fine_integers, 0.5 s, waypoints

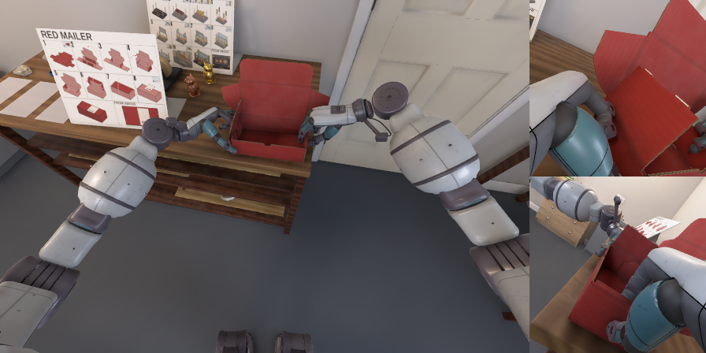R 695 -123 827, 6 37 -93, 13 92 37, 0, tips 22 46 151, 24 72 154, 9 56 79. L 729 107 823, -14 -89 -43, -98 19 -10, 82, tips 22 15 151, 30 -47 86, 10 -129 158. Base. Camera 217 2 1343, 54 2 -84, 3 -100 0
69518,-12308,82693,2212,30435,5864,0,2222,4614,15143,2418,7225,15409,900,5587,7857,72870,10727,82282,13157,-17056,9392,8203,2180,1465,15095,2955,-4683,8564,1042,-12873,15751,0,0,0

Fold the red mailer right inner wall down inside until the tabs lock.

69472,-12271,82695,2211,30462,5883,0,2248,5179,14972,2516,6545,15200,894,5547,7886,72828,10705,82193,13142,-17058,9368,8377,2080,1065,15295,2954,-4739,8516,1144,-14075,15554,-15,3,2
